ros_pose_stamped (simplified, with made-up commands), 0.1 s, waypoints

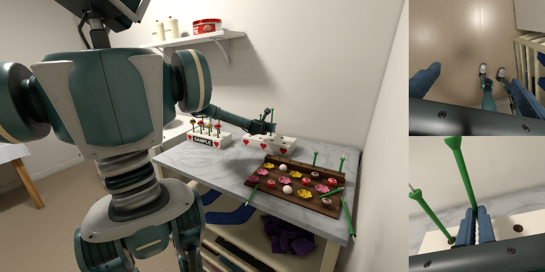R 292 -741 126, 45 -85 -27, -89 -46 -1, 6. L 473 317 269, 0 0 -100, 0 -100 0, 110. Base. Camera -513 -33 508, 87 -32 -38, -38 -92 -8
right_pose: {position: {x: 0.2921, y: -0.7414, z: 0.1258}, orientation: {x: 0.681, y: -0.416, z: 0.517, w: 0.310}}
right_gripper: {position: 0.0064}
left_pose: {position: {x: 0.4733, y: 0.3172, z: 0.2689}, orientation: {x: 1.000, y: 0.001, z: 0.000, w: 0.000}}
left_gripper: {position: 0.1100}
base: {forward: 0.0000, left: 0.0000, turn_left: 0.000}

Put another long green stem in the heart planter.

right_pose: {position: {x: 0.2922, y: -0.7415, z: 0.1175}, orientation: {x: 0.683, y: -0.416, z: 0.515, w: 0.309}}
right_gripper: {position: 0.0000}
base: {forward: -0.0002, left: 0.0005, turn_left: 0.000}
